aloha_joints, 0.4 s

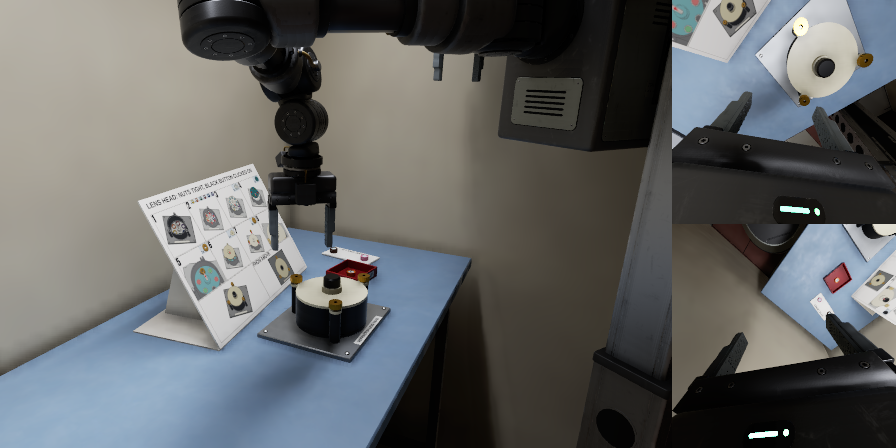R joints 147 -4 -133 104 -30 45 -159, 455 -20 489, 0 0 -100, 0 100 0, 110. L joints 85 85 -108 133 -73 -16 -58, 279 467 200, 0 0 -100, -26 -97 0, 85. Torso joints 925. Base. Camera -454 808 479, 84 -47 -29, -48 -88 2
[1.482, 1.477, -1.880, 2.328, -1.279, -0.275, -1.020, 0.77, 2.557, -0.076, -2.322, 1.818, -0.530, 0.780, -2.780, 1.00, 0.925, 0.000, 0.000, 0.000]

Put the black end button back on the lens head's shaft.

[1.486, 1.505, -1.872, 2.323, -1.285, -0.265, -1.050, 1.00, 2.559, -0.077, -2.320, 1.820, -0.531, 0.779, -2.777, 1.00, 0.925, 0.000, 0.000, 0.000]
